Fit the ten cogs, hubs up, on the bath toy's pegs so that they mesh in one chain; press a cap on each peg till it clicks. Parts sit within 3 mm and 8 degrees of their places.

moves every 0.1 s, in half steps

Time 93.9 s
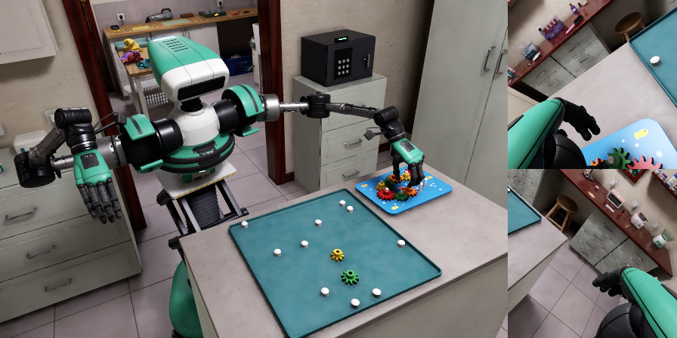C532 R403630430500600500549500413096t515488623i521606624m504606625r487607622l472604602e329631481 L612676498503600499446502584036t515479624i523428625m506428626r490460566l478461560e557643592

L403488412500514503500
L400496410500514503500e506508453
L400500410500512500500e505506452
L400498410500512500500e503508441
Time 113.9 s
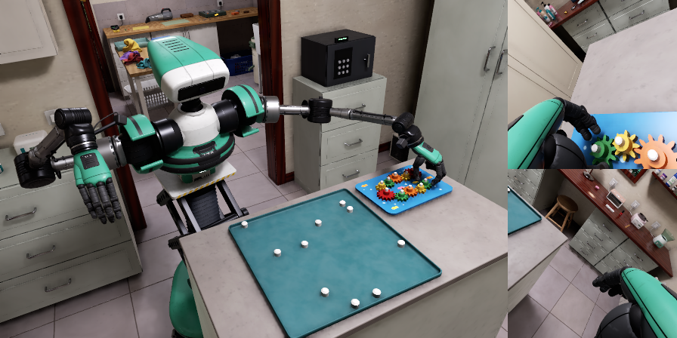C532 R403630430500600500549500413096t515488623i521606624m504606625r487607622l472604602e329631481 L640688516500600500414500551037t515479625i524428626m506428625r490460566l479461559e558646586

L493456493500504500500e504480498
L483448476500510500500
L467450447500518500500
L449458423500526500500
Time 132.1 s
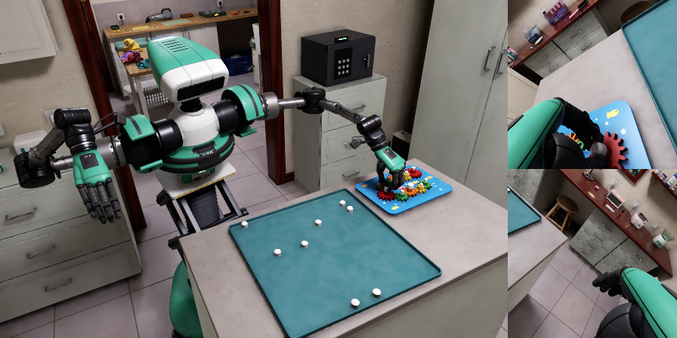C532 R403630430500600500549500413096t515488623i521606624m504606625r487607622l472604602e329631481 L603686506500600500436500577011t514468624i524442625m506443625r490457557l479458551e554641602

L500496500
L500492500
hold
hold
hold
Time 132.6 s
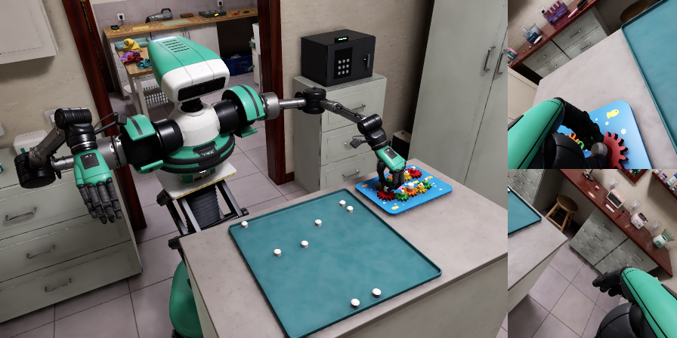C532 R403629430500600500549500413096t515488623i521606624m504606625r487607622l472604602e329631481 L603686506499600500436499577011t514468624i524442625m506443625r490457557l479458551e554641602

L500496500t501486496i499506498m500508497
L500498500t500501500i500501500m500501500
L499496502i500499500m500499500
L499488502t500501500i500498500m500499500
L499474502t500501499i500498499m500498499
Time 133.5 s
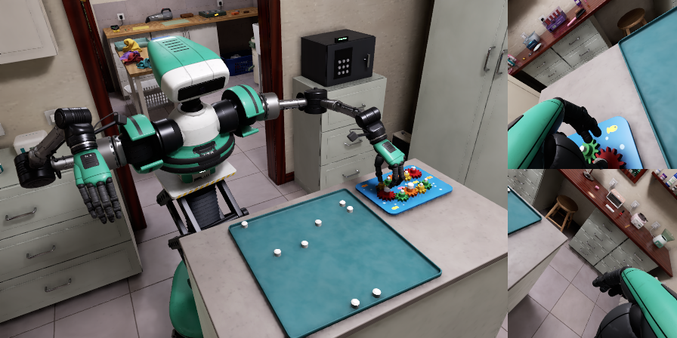C532 R403629430500600499549500413096t515488623i521606624m504606625r487607622l472604602e329631481 L598677499500600500439500579032t514478624i524430625m506430625r490460560l479460554e555641599

L427484406502516501500r500501506l501502504
L415492398500518500500r500499504l500501504
L411496398500518500500t501500500r500499503l500500504
L404500403500518500500r500500502l500500502e505512420
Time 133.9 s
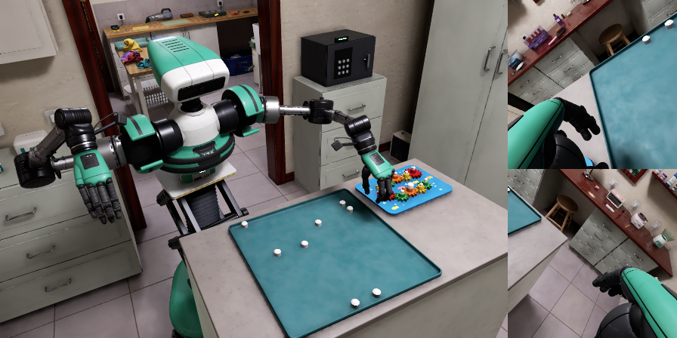C532 R403630430500600500549500413096t515488623i521606624m504606625r487607622l472604602e329631481 L583675481499600500448499586036t514479624i524428625m506428625r491460565l479461558e558645583

L397500410500518500500l500500501
L391498418498520499500
L387498425498520499500
L381500436500518500500
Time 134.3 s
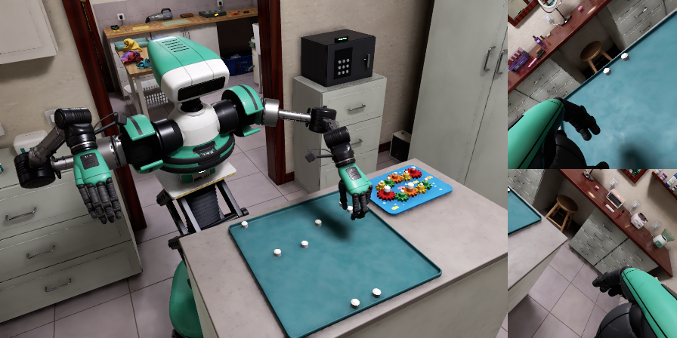C532 R403630430500600500549500413096t515488623i521606624m504606625r487607622l472604602e329631481 L561675463500600500461500592036t515479624i524428625m506428625r491460566l479461559e557648568

L376500444499518502500
L373500452499518502500e483506437
L371500458500518500500e482502438
L369502466500518500500e478504438
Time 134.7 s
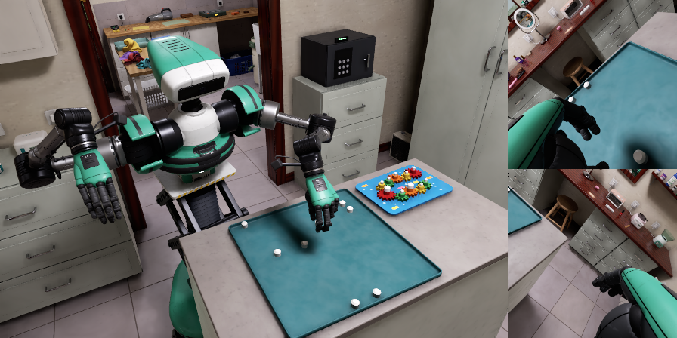C532 R403630430500600500549500413096t515488623i521606624m504606625r487607622l472604602e329631481 L531676451500600501474499597036t515479624i524428625m506428625r491460566l479461559e554649554

L370508472500518500500e474510443
L386522478498516499500e474514450
L407540483500512500500
L435552488499508502500
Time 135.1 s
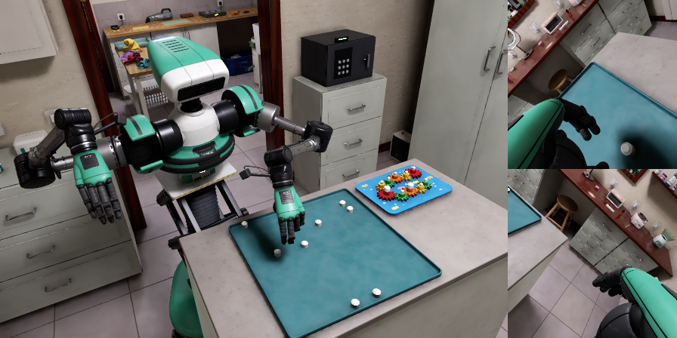C532 R403630430500600500549500413096t515488623i521606624m504606625r487607622l472604602e329631481 L510680447500600501484500599036t515479624i524428625m506428625r491460566l479461559e548652543

L460550494499506502500
L481540499
L493526500
hold
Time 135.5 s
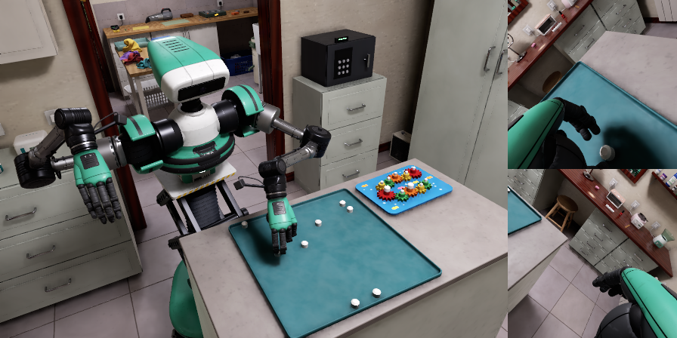C532 R403630430500600500549500413096t515488623i521606624m504606625r487607622l472604602e329631481 L505689446500600500486500599036t515479624i524428625m506428625r491460566l479461559e546656542

L500504500
hold
hold
L499516502t500498500i500503500m500502500
L499530502t500496500i500505500m500505500
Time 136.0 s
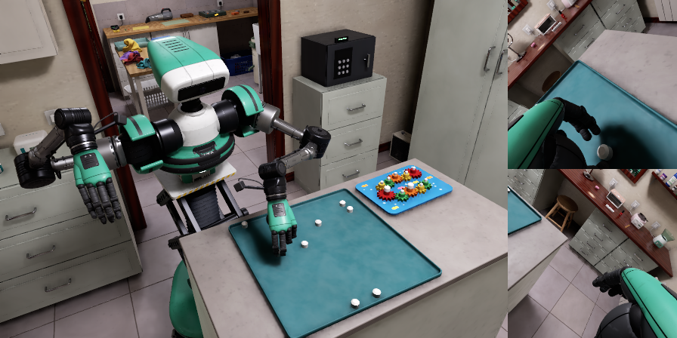C532 R403630430500600500549500413096t515488623i521606624m504606625r487607622l472604602e329631481 L504690446500600500486500599035t515478624i524429625m506428625r491460566l479461559e546657542

L499530502t500496500i500505500
L500518500t500496500i500505500m500505500
Lt500497500i500505500m500505500
Lt500497500i500505500m500505500
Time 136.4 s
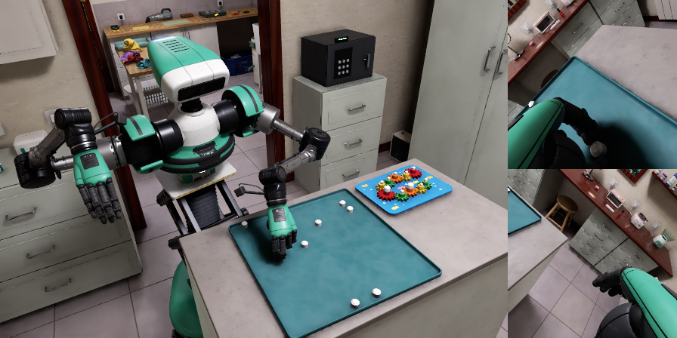C532 R403630430500600500549500413096t515488623i521606624m504606625r487607622l472604602e329631481 L504695446500600500486500599024t515474624i524435625m506435625r491460566l479461559e546659543

Lt500496500i500505500m500505500
Li500505500m500505500
Lt500496500i500505500m500505500
Lt500501500i500506500m500505500
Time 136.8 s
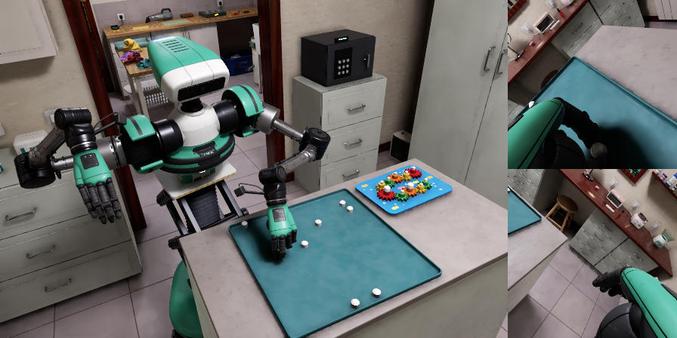C532 R403630430500600500549500413096t515488623i521606624m504606625r487607622l472604602e329631481 L504695446500600500486500599015t515471625i524441626m506441626r491460566l479461559e546659543

Lt500498499i500502499m500501499
Lt500492498i499502498m500501498r499499498l500500499
Lt501490498i499501499r500500497l501500497
L500494500i499503499m500503499r500500497
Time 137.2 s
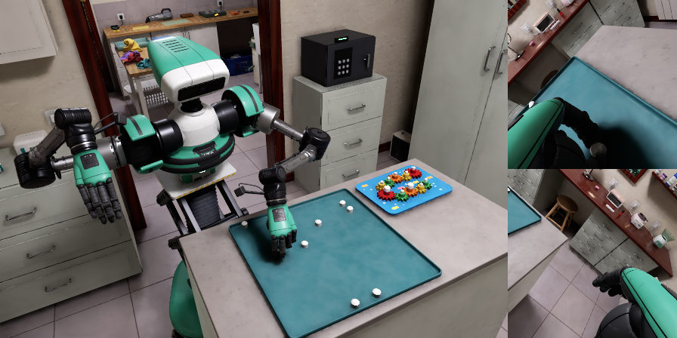C532 R403630430500600500549500413096t515488623i521606624m504606625r487607622l472604602e329631481 L504695446500600500486500599014t515469624i524441626m506440625r490460564l479461557e546659543

L502486501t500493499r500500497l501499497
L506468502t500494499r500500497
L514452505500498500500r500500497l500500498
L535436510500494500500r500500497l500500498e516466509
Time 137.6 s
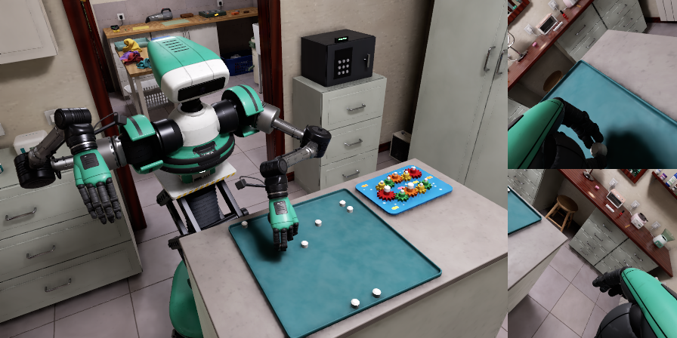C532 R403630430500600500549500413096t515488623i521606624m504606625r487607622l472604602e329631481 L506687447500600500485500599014t515470624i524442625m506441625r490460560l479460554e547657543

L562428517500488500500
L592436526500484500500
L612456532500480500500r499499499l500499499
L624478539500478500500
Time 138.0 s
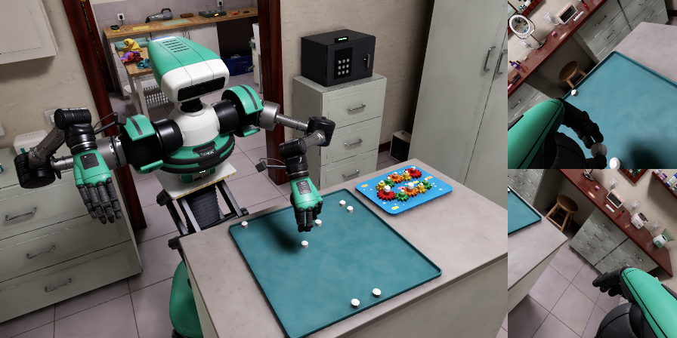C532 R403630430500600500549500413096t515488623i521606624m504606625r487607622l472604602e329631481 L526676452500600499473500596014t515470624i524442625m506441625r490459558l479459553e552651550

L628492544500476500500e525486569
L626498550503476500500r500498499e522484572
L623498555501476498500
L619500564500476500500
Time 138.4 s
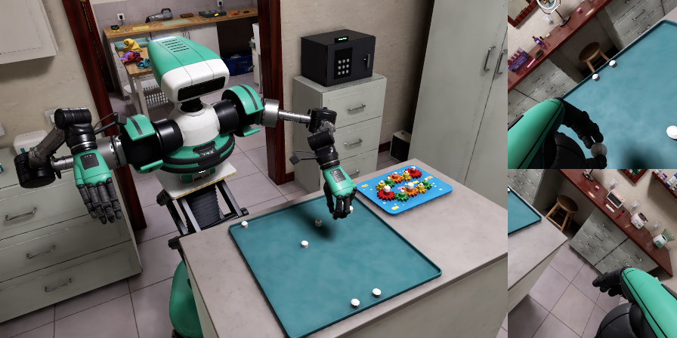C532 R403630430500600500549500413096t515488623i521606624m504606625r487607622l472604602e329631481 L553675463500600500457500590014t515470624i524442625m506441625r490458557l478459552e557648565

L614500571500476500500
L608500579501474498500
L602500587501474498500
L595500594500476500500
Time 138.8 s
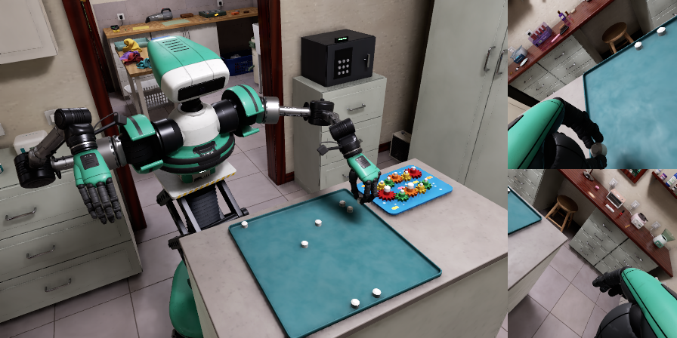C532 R403630430500600500549500413096t515488623i521606624m504606625r487607622l472604602e329631481 L575676480500600500441500581014t515470624i524442625m506441625r490458557l478459552e558646581

L592498599500476500500
L585500602500476500500
L581500604501476498500
L570504598503480500500
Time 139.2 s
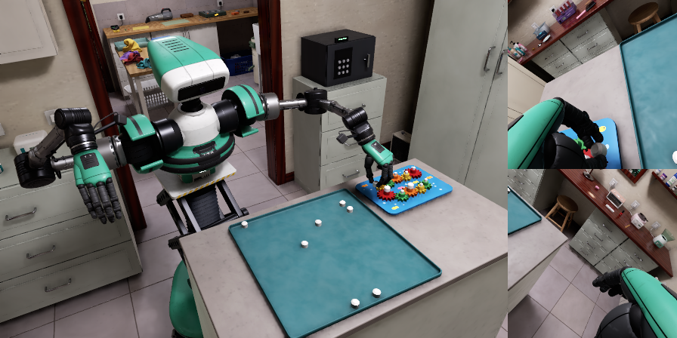C532 R403630430500600500549500413096t515488623i521606624m504606625r487607622l472604602e329631481 L593676502500600500428500570014t515470624i524442625m506441625r490458557l478459552e555641599

L559508586502482501500
L546514570500486500500
L535518551500488500500
L521518532
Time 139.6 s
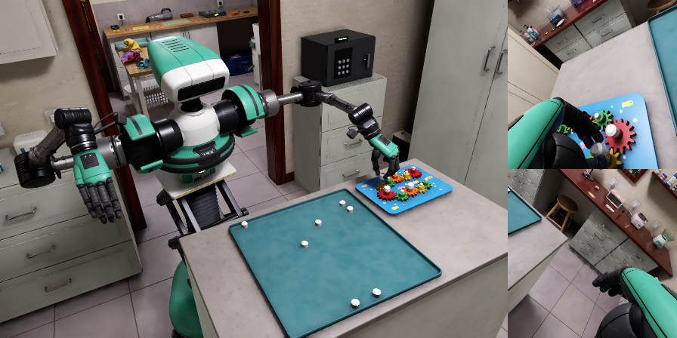C532 R403630430500600500549500413096t515488623i521606624m504606625r487607622l472604602e329631481 L602679515500600500422500562014t515470624i524442625m506441625r490458557l478459552e551636609

L510516517
L503510507500498500500
hold
hold
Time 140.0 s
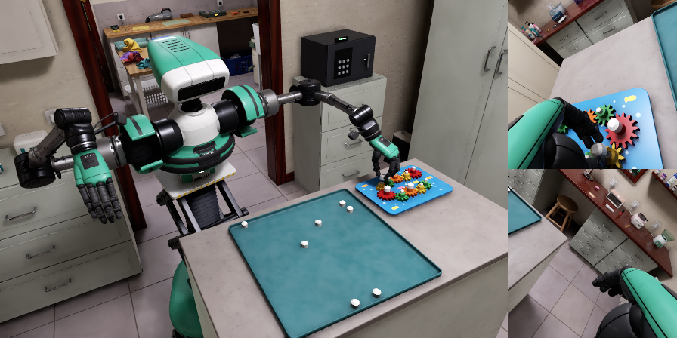C532 R403630430500600500549500413096t515488623i521606624m504606625r487607622l472604602e329631481 L602680516500600500421500561014t515470624i524442625m506441625r490458557l478459552e551635611

L500508500
L499516502
L499518502t501493498
L499514502
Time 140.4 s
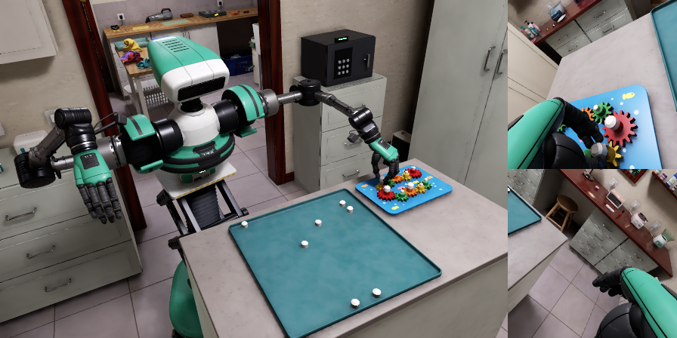C532 R403630430500600500549500413096t515488623i521606624m504606625r487607622l472604602e329631481 L602683517500600500421500561013t515469624i524442625m506441625r490458557l478459552e551636611

L500512500
L500510500
L500506500
hold
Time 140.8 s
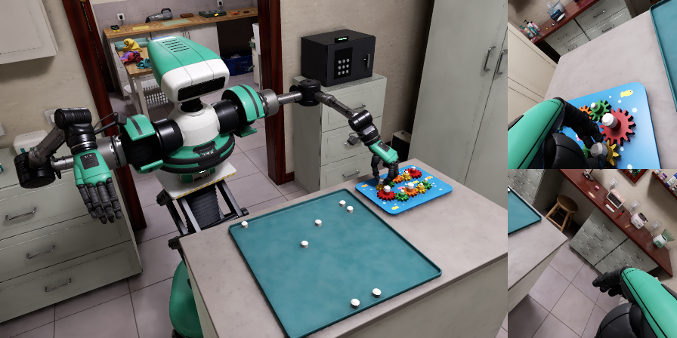C532 R403630430500600500549500413096t515488623i521606624m504606625r487607622l472604602e329631481 L602685517500600500421500561013t516469624i524442625m506441625r490458557l478459552e551636611

hold
L500502500t501490497i499505498m500504498
L499504502t502482494i499509497m499508497r500500501
L499510502t503474490i498513495m499512494r499500500
L500514500r500500499l500499499
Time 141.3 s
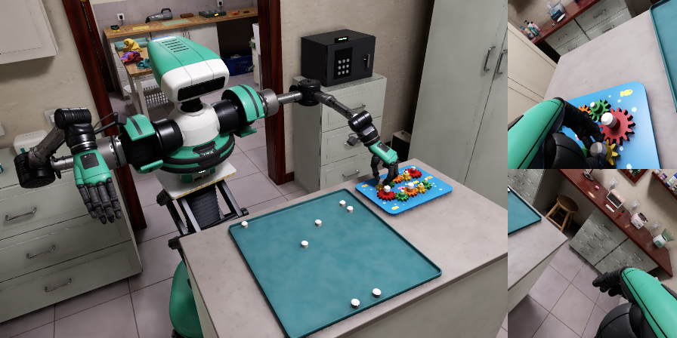C532 R403630430500600500549500413096t515488623i521606624m504606625r487607622l472604602e329631481 L602686517500600500421500561011t516468624i524442625m506442625r490458558l478459552e551636611

L500518500i497513495m500512495
L500520500t502475490
Lr500499499
hold
L500510500
L500500500
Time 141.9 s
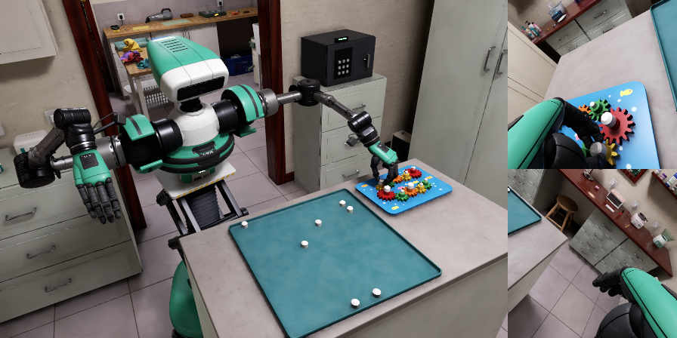C532 R403630430500600500549500413096t515488623i521606624m504606625r487607622l472604602e329631481 L602686517501600499421501561011t516468624i524442625m507442625r490457556l478458551e551636611

L500496500
L500492500
hold
hold
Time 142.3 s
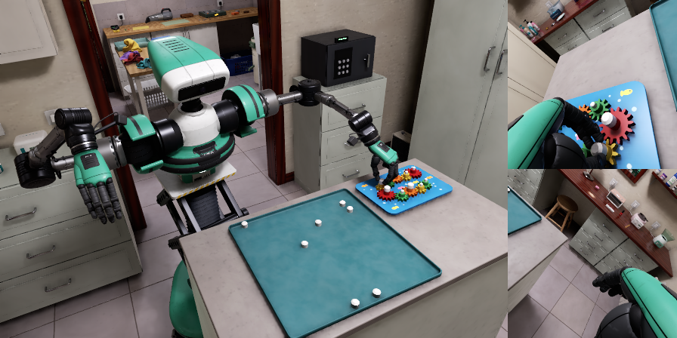C532 R403630430500600500549500413096t515488623i521606624m504606625r487607622l472604602e329631481 L602686517500600500421500561011t516468624i524442625m507442625r490457556l478458551e551636611

hold
L498496499t501487496i499507498m499506497
L498498499t500501500i500501500m500501500
L500496500i500499500m500499500
L499490502t500501500i499498500m500498500
L499476502t500501500i500498500
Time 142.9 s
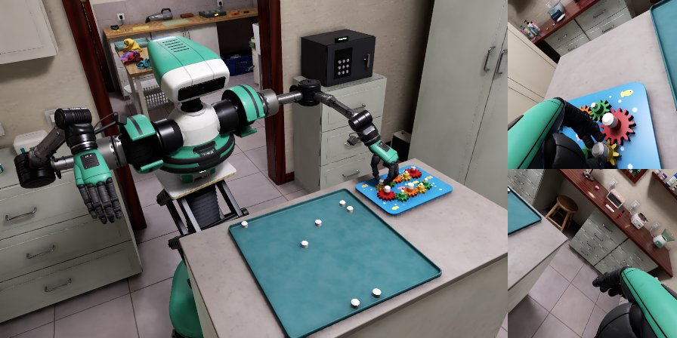C532 R403630430500600500549500413096t515488623i521606624m504606625r487607622l472604602e329631481 L602685517500600500421500561015t516470624i524440626m506440626r490457556l478458551e551636611

L495464497t500502500i500498500m500497500
L482460477500506500500t500508500i500491500m500491500r500502503l501502502
L462464453500514500500t499509500i500489500m500489500r500501503l500501503
L439476430500522500500t499506500r500502506l500502505
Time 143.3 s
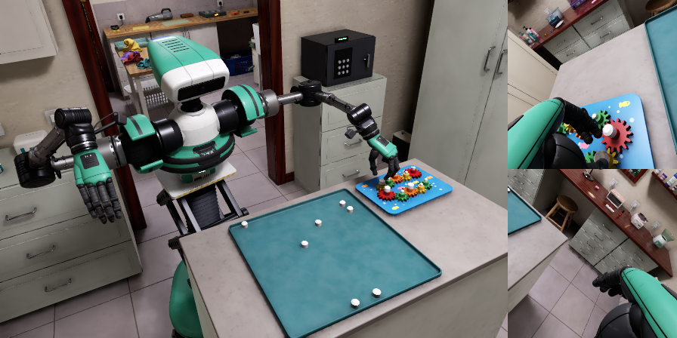C532 R403629430500600500549500413096t515488623i521606624m504606625r487607622l472604602e329631481 L598677512500600500424500565030t516477624i524432626m506431626r490458559l478460553e552637609

L421484415500526500500r500501504l500501503e521520449
L405494409500530500500r500500504e520520443
L398496413500530500500i499499500r500500502l501500502e518518439
L388500423500530500500r500500502
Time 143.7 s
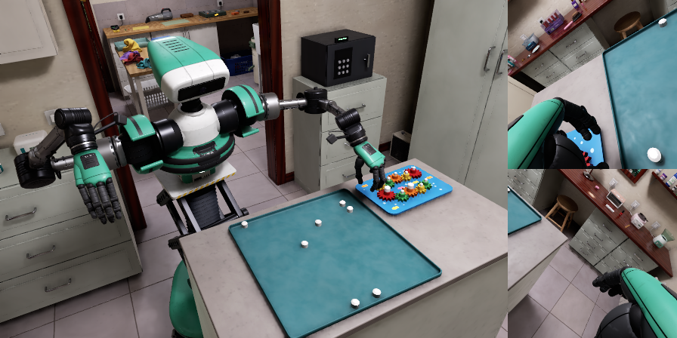C532 R403629430500600500549500413096t515488623i521606624m504606625r487607622l472604602e329631481 L580675494500600500439500579036t515479624i524428626m506428626r490459564l478461557e556641597

L383500434500528500500r500500502
L380502445500528500500r500500502l500500502
L380508452500526500500r500501501
L393526461499524502500
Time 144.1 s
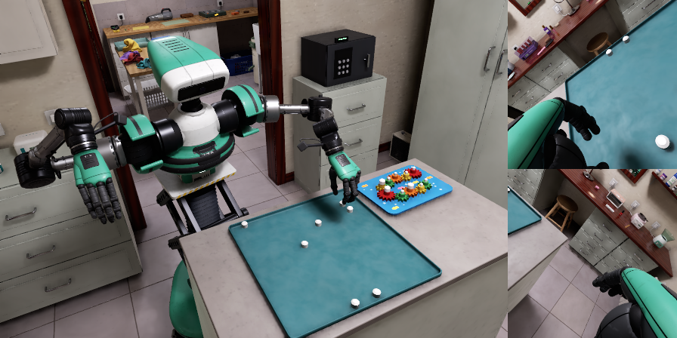C532 R403630430500600500549500413096t515488623i521606624m504606625r487607622l472604602e329631481 L558676483501600500454500589037t515479624i523427626m506428626r490459566l479461559e558645586

L410542471499520502500
L438550481499512502500
L462550488500508500500
L482540495
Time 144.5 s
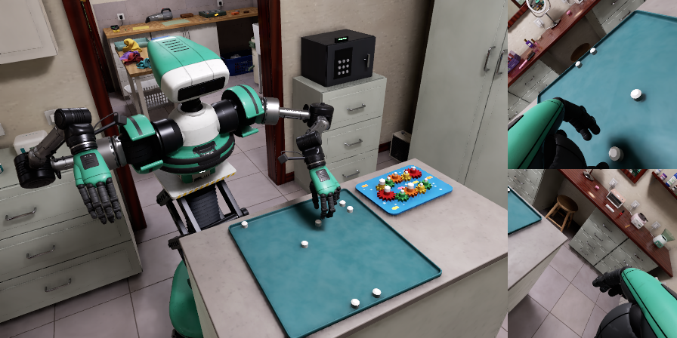C532 R403630430500600500549500413096t515488623i521606624m504606625r487607622l472604602e329631481 L541684477500600500465500594037t515479624i523427626m506428626r490460566l478461560e557650581

L493526500
L497512500
hold
hold
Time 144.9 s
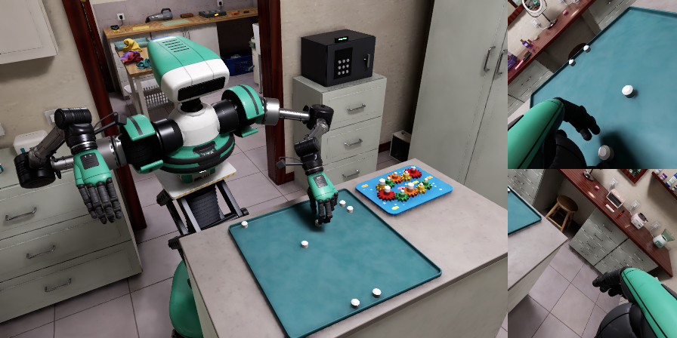C532 R403630430500600500549500413096t515488623i521606624m504606625r487607622l472604602e329631481 L540689477500600500466500594037t515479624i523427626m506428626r490460566l478461560e557652581

hold
L502516501t500496501i500506500m500506500
L502530501
L499530502t500495500i500507500m500506500
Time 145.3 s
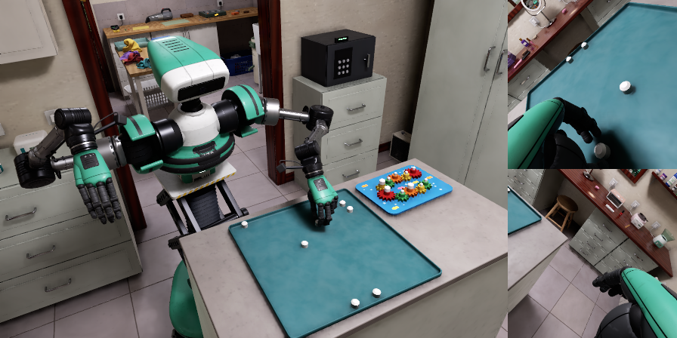C532 R403630430500600500549500413096t515488623i521606624m504606625r487607622l472604602e329631481 L540693477500600500466500594028t515476625i523433626m506433626r490460566l478461560e557653581

L500518500t500494500i500507500m500506500
Lt500494500i500507500m500506500
L500500500t500495500i500507500m500506500
Lt500494500i500507500m500506500
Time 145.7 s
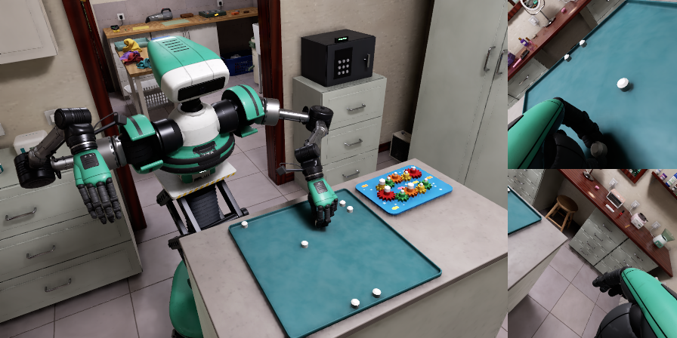C532 R403630430500600500549500413096t515488623i521606624m504606625r487607622l472604602e329631481 L540695477500600500466500594015t515470625i524440626m506440626r490460566l478461560e557653582

Lt500499499i500502499m500506499
Lt500496499i500504499m500502499
Lt501490497i499505498m500502498r500500499l500500499
Lt501488497i499505498r500500497l501500497
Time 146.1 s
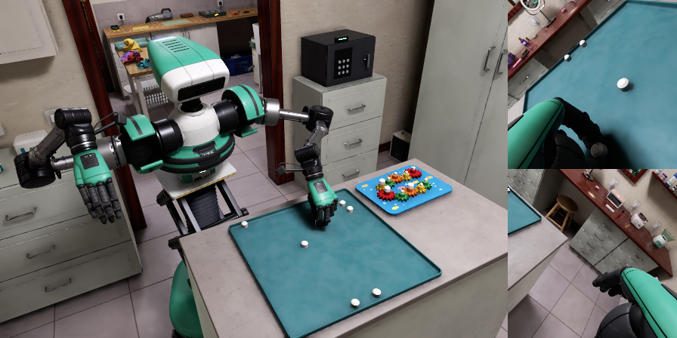C532 R403630430500600500549500413096t515488623i521606624m504606625r487607622l472604602e329631481 L540695477500600500466500594014t515470625i524442626m506442626r490460566l478461559e557653582

Li499505498m500503498
Lt501491498r500500497l501499497
L500494500r500500497
L502486501i499506498r500500497l500500498e503488500
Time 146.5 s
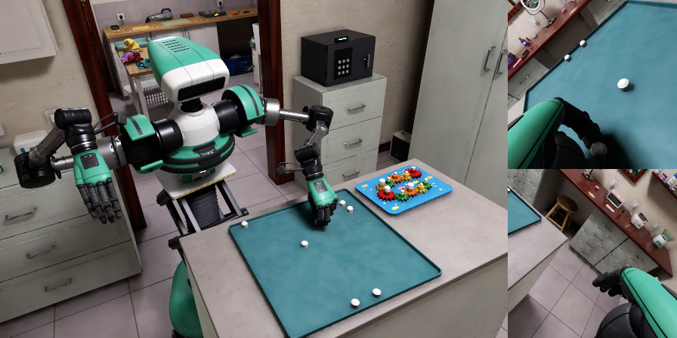C532 R403630430500600500549500413096t515488623i521606624m504606625r487607622l472604602e329631481 L540694477500600500466500594013t515469625i524442626m507441625r490460561l479460555e557653582

L503468502r500500497l500500498
L513452506500498500500
L537436514500494500500
L565428522500490500500r500499499l500499499
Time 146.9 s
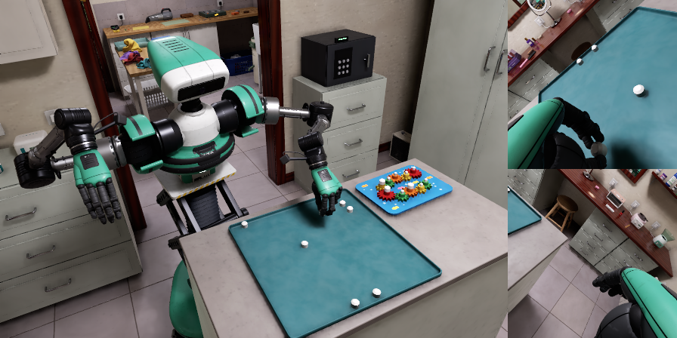C532 R403630430500600500549500413096t515488623i521606624m504606625r487607622l472604602e329631481 L545683479500600500463500593013t515470625i525442626m507441625r490460559l479460554e557649583

L593438534502486501500
L614456544502484501500
L622476552500480500500t502491498r499499499l500500499
L623492558500480500500
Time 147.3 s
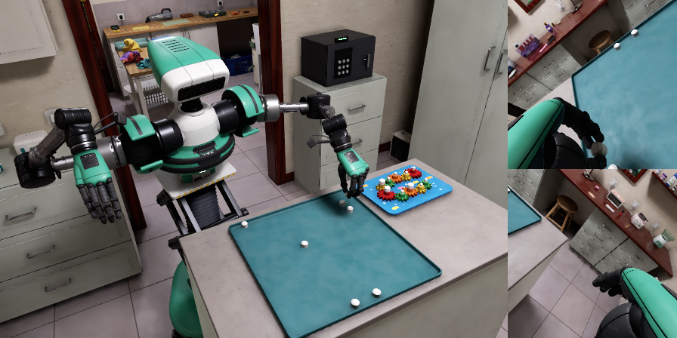C532 R403630430500600500549500413096t515488623i521606624m504606625r487607622l472604602e329631481 L569675488500600500452500588013t515470625i525442626m507441625r490459558l478459552e557644592

L620500565500478500500
L617500573500478500500
L610500583500478500500
L602500587501478498500
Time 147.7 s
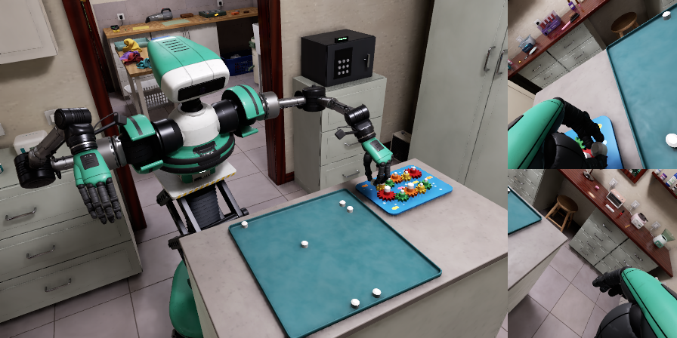C532 R403630430500600500549500413096t515488623i521606624m504606625r487607622l472604602e329631481 L593676504499600500439499579013t516470625i525442626m507441625r490459558l478459552e554639603

L589504585501480498500
L578506577498482499500
L560514564500486500500
L543520550500490500500
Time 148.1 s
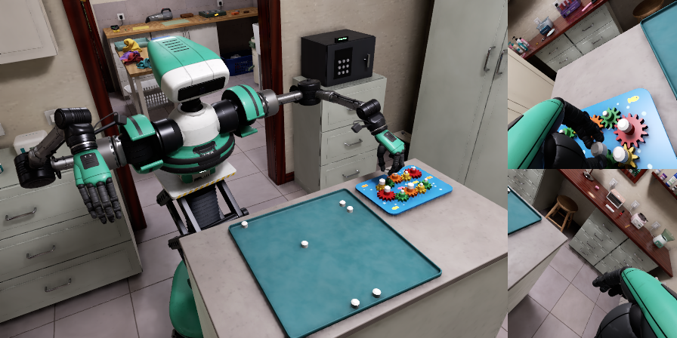C532 R403630430500600500549500413096t515488623i521606624m504606625r487607622l472604602e329631481 L607678519499600500430500571013t516470625i525442626m507441625r490459558l478459552e551635611

L525522530501494498500
L512518514501496498500
L502510504
hold
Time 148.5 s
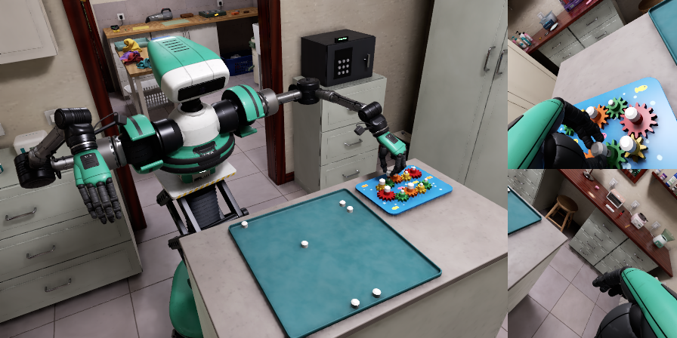C532 R403630430500600500549500413096t515488623i521606624m504606625r487607622l472604602e329631481 L610681522500600500428500570013t516470625i525442626m507441625r490459558l478459552e550634612

hold
hold
L500508500
L501516498
L501518498
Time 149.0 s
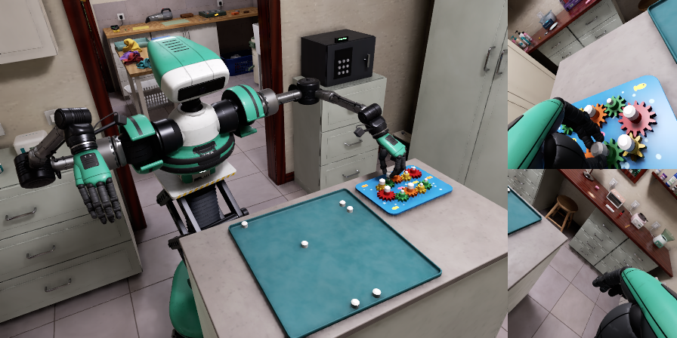C532 R403630430500600500549500413096t515488623i521606624m504606625r487607622l472604602e329631481 L610683522500600501428500570013t516470625i525442626m507441625r490459558l478459552e550634612

L500514500
L500512500
L500510500
L500506500
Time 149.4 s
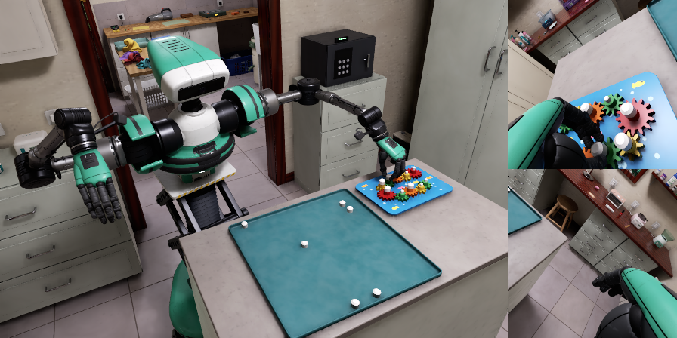C532 R403630430500600500549500413096t515488623i521606624m504606625r487607622l472604602e329631481 L610686522500600501428500570013t516470625i525442626m507441625r490459558l478459552e550635612

hold
hold
hold
L499502502t502484495i498509497m499506498r500499500l501500501
L499504502t503475491i497514495m499510496
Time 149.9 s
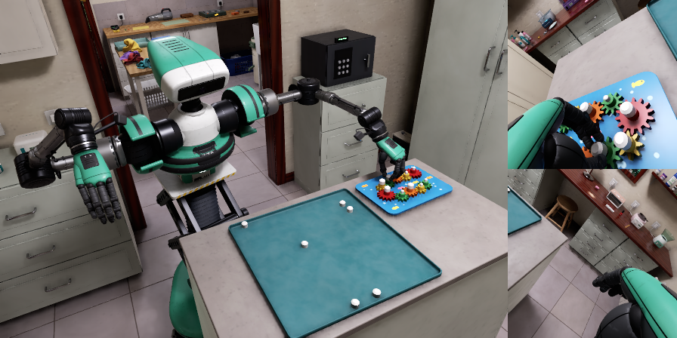C532 R403630430500600500549500413096t515488623i521606624m504606625r487607622l472604602e329631481 L610686522500600500428500570012t516469624i525442626m506442625r490458558l479459553e550635612

L500510500t503471489i496516494m499512495r500499499l500499500
L500514500t503472489l500499499
L500518500
L500520500r500499499l500500499
